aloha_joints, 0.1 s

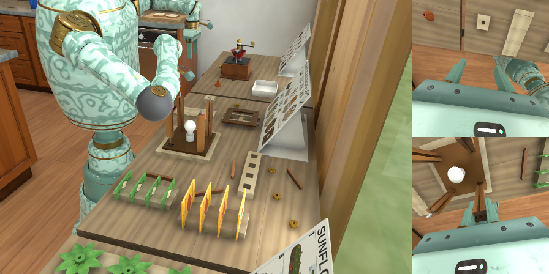R joints 68 30 -77 135 121 -133 -21, 287 -90 987, -1 0 -100, -17 -99 0, 22. L joints 97 95 -93 133 123 -108 -121, 305 401 1042, 2 1 -100, -24 -97 -1, 64. Torso joints 374. Base. Camera 502 -1088 1468, -7 86 -51, 99 10 3
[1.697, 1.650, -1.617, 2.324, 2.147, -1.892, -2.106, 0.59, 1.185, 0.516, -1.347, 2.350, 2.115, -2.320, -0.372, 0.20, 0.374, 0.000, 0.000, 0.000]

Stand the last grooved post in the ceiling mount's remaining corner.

[1.696, 1.648, -1.620, 2.323, 2.144, -1.889, -2.107, 0.59, 1.063, 0.521, -1.351, 2.319, 1.985, -2.335, -0.429, 0.00, 0.374, 0.000, 0.000, 0.000]
